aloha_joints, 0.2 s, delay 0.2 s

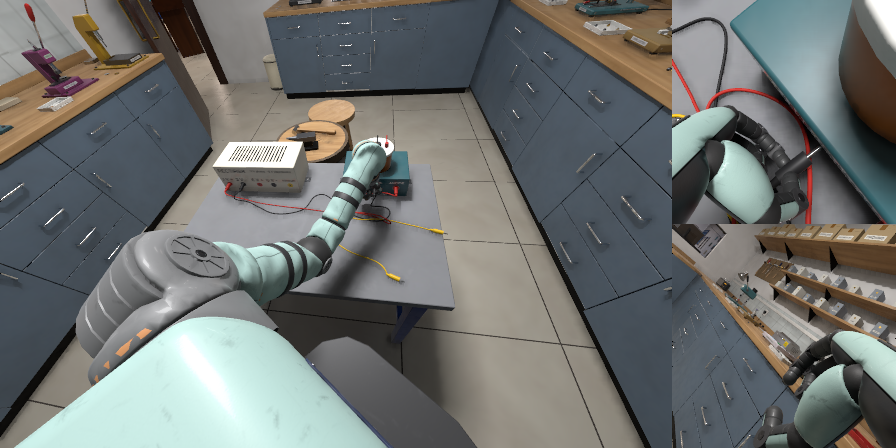R joints 1 32 16 128 44 -58 31, 488 -361 193, 61 8 -79, 79 -7 61, 14, tips 14 21 91, 14 58 92, 6 36 62. L joints 40 11 17 79 44 -128 166, 579 323 35, 49 -39 -78, 41 -68 60, 1, tips 15 -29 90, 16 -47 92, 6 -38 53. Torso joints 232. Base. Head 40 47. Camera 124 51 588, 41 44 -80, 64 -77 -9
[0.693, 0.192, 0.295, 1.386, 0.773, -2.241, 2.892, 0.01, 0.015, -0.029, 0.090, 0.016, -0.047, 0.092, 0.006, -0.038, 0.053, 0.023, 0.556, 0.287, 2.242, 0.773, -1.004, 0.547, 0.17, 0.014, 0.021, 0.091, 0.014, 0.058, 0.092, 0.006, 0.036, 0.062, 0.232, 0.000, 0.000, 0.000, 0.700, 0.821]

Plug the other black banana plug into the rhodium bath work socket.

[0.749, 0.220, 0.306, 1.284, 0.761, -2.207, 2.894, 0.00, 0.017, -0.046, 0.080, 0.020, -0.029, 0.077, 0.006, -0.038, 0.053, 0.026, 0.555, 0.285, 2.239, 0.771, -1.005, 0.547, 0.17, 0.014, 0.020, 0.091, 0.014, 0.058, 0.092, 0.006, 0.036, 0.062, 0.232, 0.000, 0.000, 0.000, 0.698, 0.821]
